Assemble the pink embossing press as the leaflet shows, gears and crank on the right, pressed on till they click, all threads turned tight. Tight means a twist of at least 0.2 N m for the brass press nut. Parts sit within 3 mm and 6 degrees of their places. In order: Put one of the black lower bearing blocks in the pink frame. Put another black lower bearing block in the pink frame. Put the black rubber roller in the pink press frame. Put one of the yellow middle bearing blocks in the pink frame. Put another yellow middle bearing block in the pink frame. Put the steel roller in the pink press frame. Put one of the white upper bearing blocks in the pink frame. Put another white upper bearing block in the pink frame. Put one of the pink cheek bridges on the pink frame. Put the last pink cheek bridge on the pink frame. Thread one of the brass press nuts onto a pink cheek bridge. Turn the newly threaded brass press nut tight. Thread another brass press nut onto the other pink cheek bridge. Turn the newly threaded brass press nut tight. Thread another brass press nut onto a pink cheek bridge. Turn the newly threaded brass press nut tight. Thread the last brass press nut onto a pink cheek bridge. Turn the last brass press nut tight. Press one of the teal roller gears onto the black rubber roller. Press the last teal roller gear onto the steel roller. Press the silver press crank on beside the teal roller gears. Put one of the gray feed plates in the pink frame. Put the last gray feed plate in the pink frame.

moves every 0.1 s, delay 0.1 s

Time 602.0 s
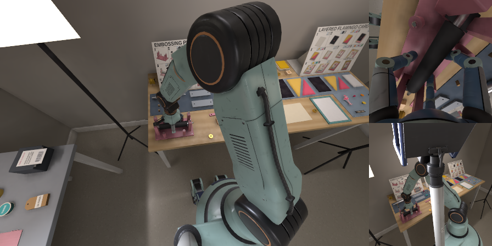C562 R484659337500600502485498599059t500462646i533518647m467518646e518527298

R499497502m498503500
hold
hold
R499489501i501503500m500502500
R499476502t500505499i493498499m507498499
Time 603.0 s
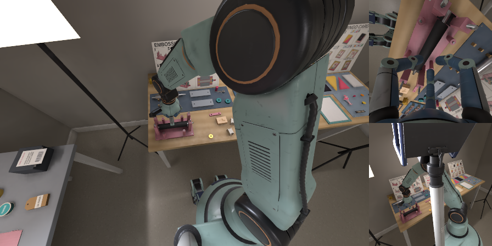C562 R484634337499600502485498599036t500471644i521513643m479512643e528514285

R511464504500498499500m493504502
R523480507499496500500
R534496510499495500500
R542509513499494500500
R547516514500493499500
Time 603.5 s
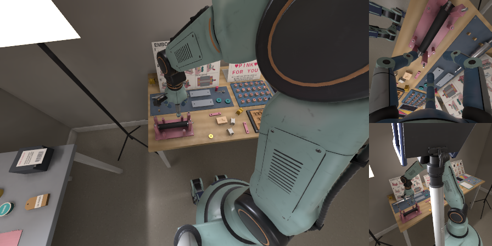C562 R495622340499600501479498598058t500463646i532518646m468519647e536510282

R550518514500492499500
R549518514500492500500
R550519514500492500500
R549518514500493499500
R548518514500493499500
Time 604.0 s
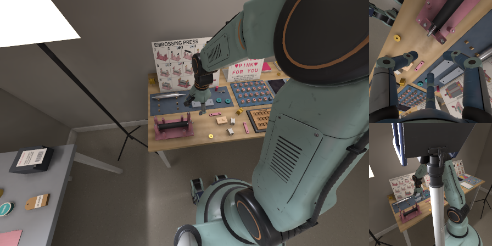C562 R522632349499600501465499594058t500463646i532518646m468519647e543512288

R549518514500492499500
R549518514501492499500
R549518514501493499500
R549519514500493499500
R548518514500492499500
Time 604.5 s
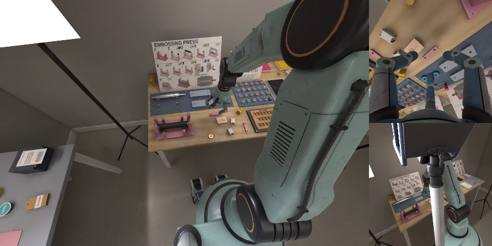C562 R549642357499600501452499588058t500463646i532518646m468519647e552518298

R548518515500492499500
R549518515500493499500
R548518514501493500500
R547518513501493500500
R537514511500494499500
